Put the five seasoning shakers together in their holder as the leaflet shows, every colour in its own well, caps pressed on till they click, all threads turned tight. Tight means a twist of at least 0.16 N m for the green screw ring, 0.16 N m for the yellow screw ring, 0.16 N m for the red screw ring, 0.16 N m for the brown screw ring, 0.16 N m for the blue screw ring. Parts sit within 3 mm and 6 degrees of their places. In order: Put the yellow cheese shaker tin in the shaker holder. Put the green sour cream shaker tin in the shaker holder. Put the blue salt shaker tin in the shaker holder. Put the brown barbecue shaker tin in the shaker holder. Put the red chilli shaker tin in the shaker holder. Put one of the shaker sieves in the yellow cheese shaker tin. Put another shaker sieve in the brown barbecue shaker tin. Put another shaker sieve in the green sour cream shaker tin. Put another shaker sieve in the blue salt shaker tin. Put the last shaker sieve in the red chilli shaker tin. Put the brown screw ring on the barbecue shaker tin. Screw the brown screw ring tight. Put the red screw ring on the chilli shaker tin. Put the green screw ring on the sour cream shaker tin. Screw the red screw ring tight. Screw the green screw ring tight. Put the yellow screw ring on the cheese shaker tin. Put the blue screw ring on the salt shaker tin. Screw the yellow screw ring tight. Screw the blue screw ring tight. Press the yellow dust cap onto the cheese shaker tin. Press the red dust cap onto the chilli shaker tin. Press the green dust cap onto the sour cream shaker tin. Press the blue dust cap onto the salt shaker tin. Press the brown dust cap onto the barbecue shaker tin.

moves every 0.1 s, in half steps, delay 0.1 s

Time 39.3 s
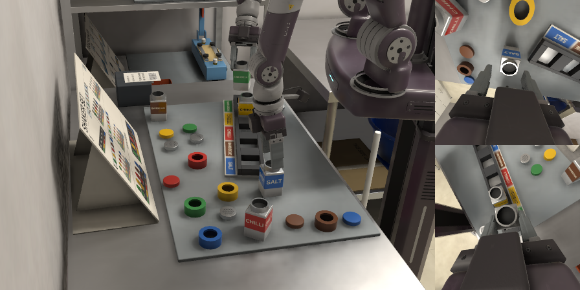C530 R524662643492578438401502515047e568563660 L539671528515599501480502598066e553548534

R517540502498484501500
R511546501
R506530501500500500500
hold
hold
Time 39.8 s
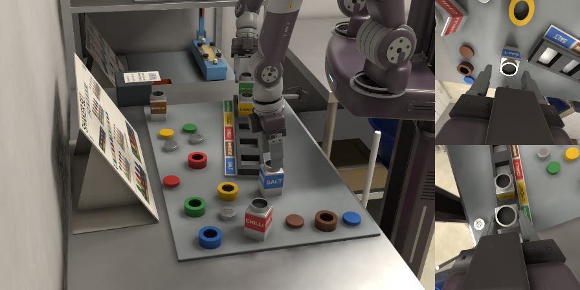C530 R527672643499578437400499500047e562568663 L538671528515599501480502598066e553548534

R502498499
hold
R500500500 L503502503
L504506505501498502500
R500502500499502498500 L505508506503498503500
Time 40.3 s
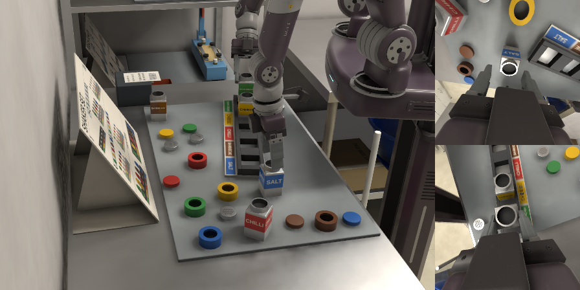C530 R527672643499578437400499500047e561569663 L539671528515599501480502598066e552548534

R500504500 L504510505
R501506502 L504510502
R501508502 L502510499
R503508500 L502510499
R502508499 L501512502
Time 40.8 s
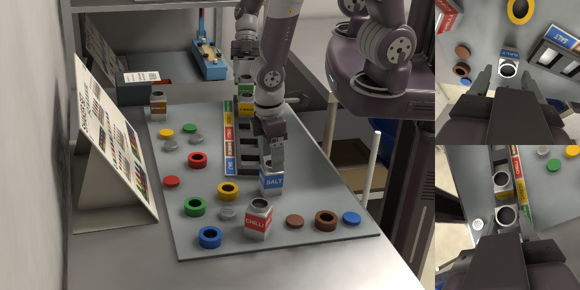C530 R527674643499577437400500501047e561570664 L539674529514599502479501598066e551550533

R502508499 L501512502
R502508499 L502510499
R503508500 L502510499
R503508500 L502510499
R500508500 L503510500
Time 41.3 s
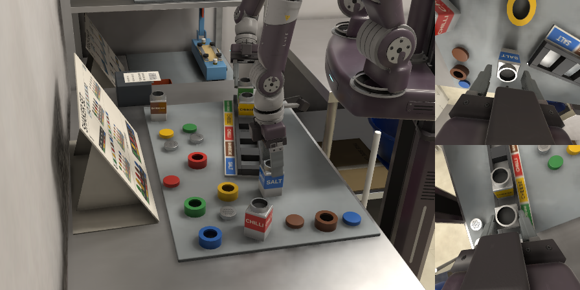C530 R527676643499577437400500501047e560572664 L539677529514599502479500598066e549552533

R502508499 L503510500
R503508500 L500510500
R503506500 L500508500
hold
R502502499501500502500
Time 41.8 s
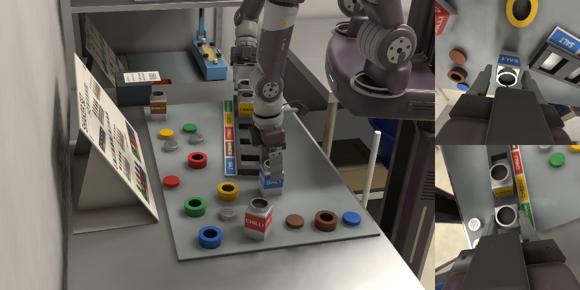C530 R527678643499577436400500501047e559574665 L539680529514599502479500598066e547555532

hold
R500500500500500500500
hold
hold
L503504500502498499500
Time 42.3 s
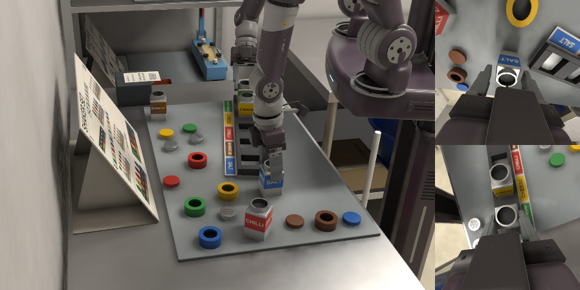C530 R527678643499577436400500501047e559574665 L539680529514599502479500598066e547555532

L503508500
L502510499
L502508499
hold
hold
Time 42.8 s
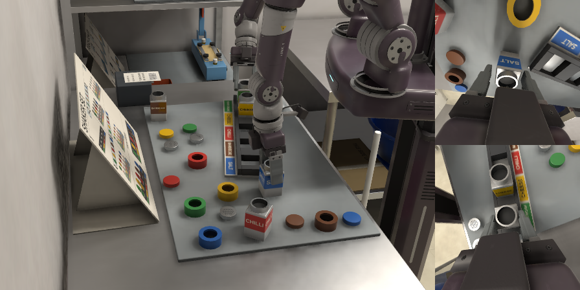C530 R527678643499577437400500501047e559574665 L539682529515599503478500598066e546557532

R502502499500500500519 L500498500500500500478
hold
hold
hold
hold
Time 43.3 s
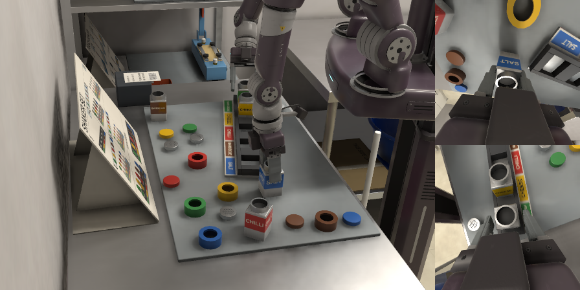C530 R527679643499577436400500501066e559574665 L539682529515599503478500598048e546557532

hold
R501466502 L501466507500504500490
R497434500501504502500 L497438518500506500500
R474418493508520501500 L484436550500514500500
R446426485514538499500 L471452581503520500500
R421454480517550496500 L460468600503524500500
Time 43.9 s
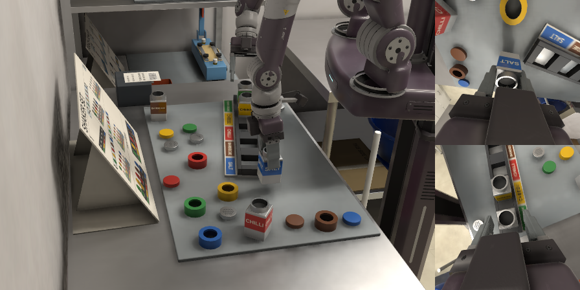C530 R525669643495579439400499507066e563566662 L537673534515599502484500599047e550550537

R408486477519554495500 L459482598503522500500
R403500476519558492500e465482461 L470508577502518499500e495502535
R406502477518558490500 L483526548503512500500
R410504476518558490500 L492524522
R410504476517558489500
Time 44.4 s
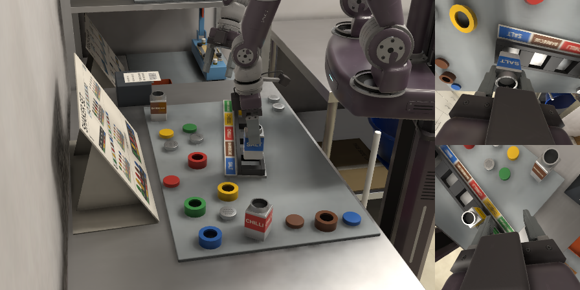C530 R501663637476589461415500553066e559558651 L529672554515599500501500600047e548551552

R410502476517558486500
R410502476516558484500 L503498500
R409504474513558484500
R410504476510558484500
R416508476509558482500
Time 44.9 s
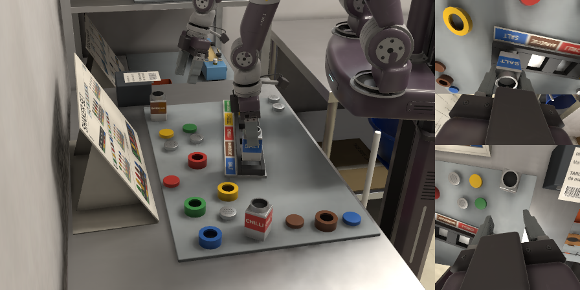C530 R478665630475596487452500588066e543561639 L528673555515599500501500600047e547552552

R421512477507554484500
R445522483505538488500
R468528493503522495500
R487520497
hold
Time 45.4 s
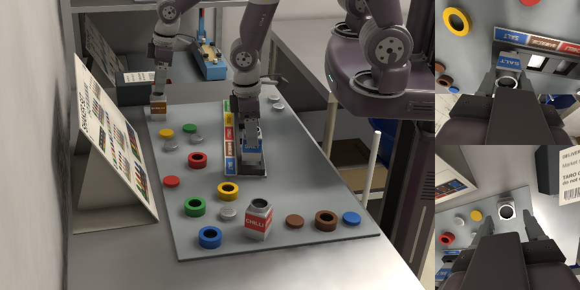C530 R461669624485599499489499599066e531579632 L528673555515599500501500600047e548552552

R503500503500500500500
hold
R501500502
hold
R503502497500498500500 L502502499
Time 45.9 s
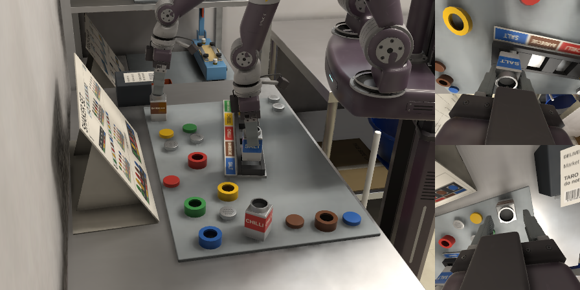C530 R460670625485599500490499600066e530581632 L528673555515599500501500600047e547552552

R503506497 L500506497499500498500
R500510497497498500500 L500508497
R502510499 L502508499
R503510500 L503508500
R503510500 L501506502
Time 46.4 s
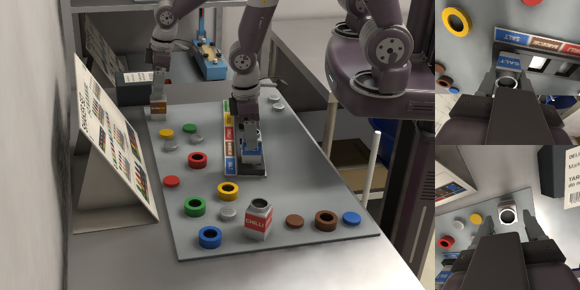C530 R460672624486599498489500599066e530583632 L528675554516599500501500600047e546553552

R503510500 L501506502
R503510500 L500508500
R503510500 L502508499
R501508502 L503508500
R501508502 L503508500
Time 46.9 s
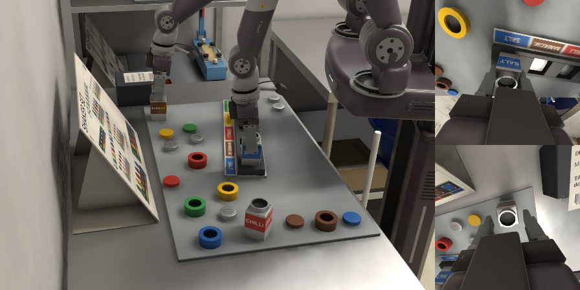C530 R460675624486599498489500599066e529585632 L528678554516599500501500600047e544555552

R503510500 L501508502
R503510500 L501508502
R503510500 L501508502
R503508500 L502506499
R503506500 L502504499
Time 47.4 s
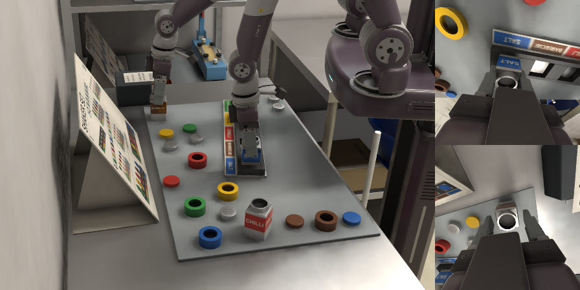C530 R460678624486599498489500599066e529587632 L528680554516599500501500600047e543557552

hold
hold
hold
R500504497
R500510497502502499500
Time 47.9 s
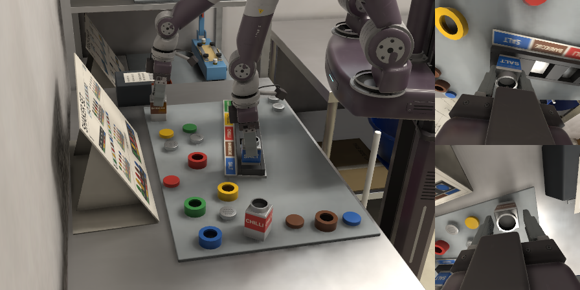C530 R460679624486599498489500599066e529588632 L528681554515599500501500600047e543557552

R502512499
R500508500
hold
hold
hold
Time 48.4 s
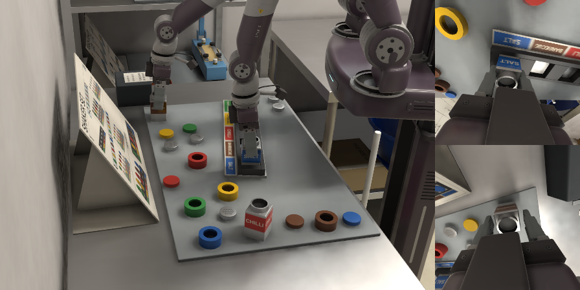C530 R460682624486599499490500600066e528591632 L528681554515599500501500600047e543557552

R502498499500500500478 L503504500500500500519
hold
L503502500
hold
hold
hold
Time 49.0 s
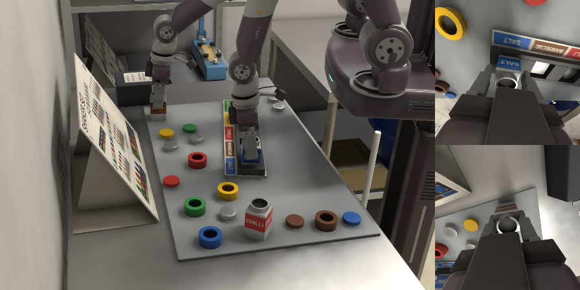C530 R460682624487599499490500600048e528591632 L528681554515599500501500600066e543558553

hold
R512474495500500500490 L502468499
R524452485 L502436493
R555448463501502502500 L503416466500506503500
R585464443500504500500 L505420434499514506500
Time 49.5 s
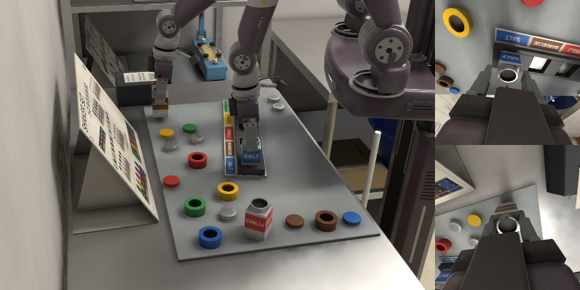C530 R463676622486599499490499600047e530585631 L528673553515599500502500600066e546553552

R599476431 L504450401501520507500
R602486429500504497500 L501484378501524507500
R602492429500504497500 L500502368498524507500
R602492429499506498500 L500506368498524507500
R603490430 L503506368498524507500
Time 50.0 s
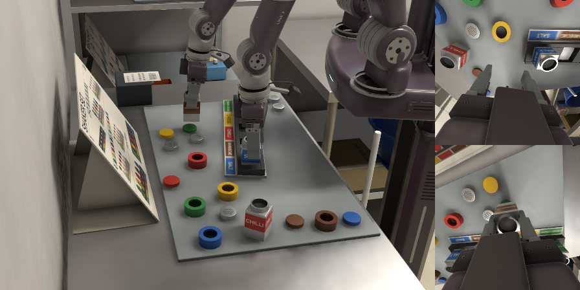C530 R488672604485599500494499600047e542566621 L528665525508600499520499598066e555545537

R605490429499504498500 L504508367499524508500
R603490430499504498500 L503510371499524508500
R601492430499504498500 L503514381498522507500
R597496433500504497500 L503520412497516505500
R590504439500504497500 L502522446497510503500
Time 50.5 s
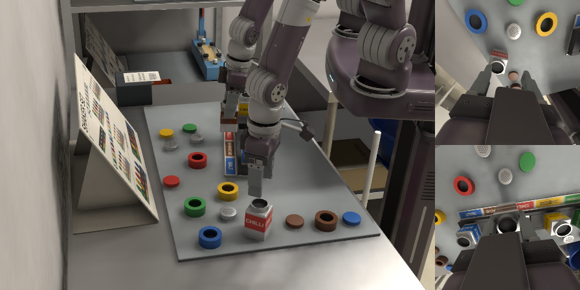C530 R514670585485599500498500600047e556557610 L528669493502600501540499592066e557550517

R567514458499504498500 L501514476
R542520476
R520514489
L501498502498500501500
hold
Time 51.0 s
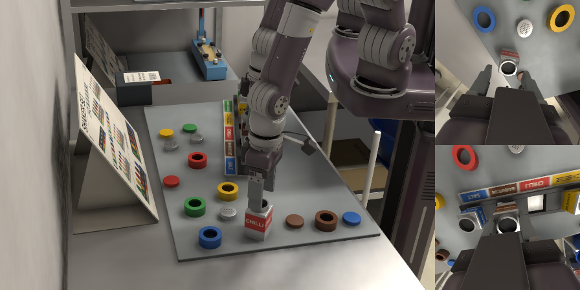C530 R526673577486599500500500600047e563557603 L528672489501600500543500591066e556553512

L503498500
hold
hold
hold
R503498503
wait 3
R500500500 L501500502
R499500498 L499504506
R499502496498500501500 L499506508
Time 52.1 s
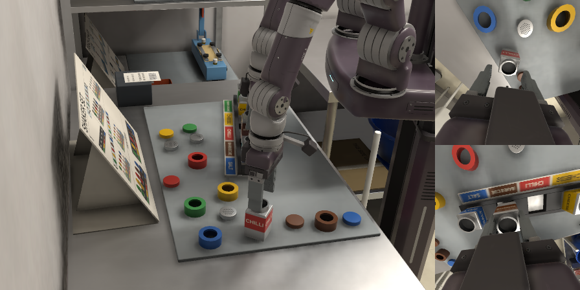C530 R526673577486599500500500600047e563558603 L528672488501600500542500591066e556554512

R500504497 L498508507
R502506499 L501508504503502500500
R503506500 L503510503
R503506500 L503510500500500500500
R501508502 L501510502
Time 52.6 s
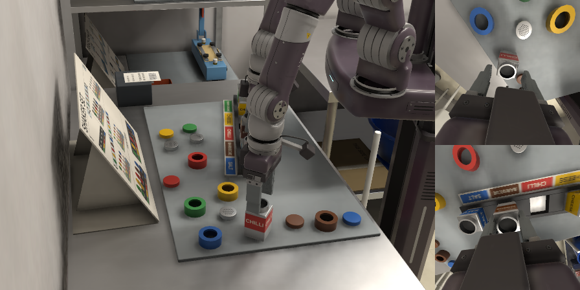C530 R526675576486599500500500600047e562559602 L528674490501600501543499590066e555555511

R501508502 L501508502
R501508502 L501508502
R501506502 L501510502
R501508502 L501510502
R501508502 L501510502
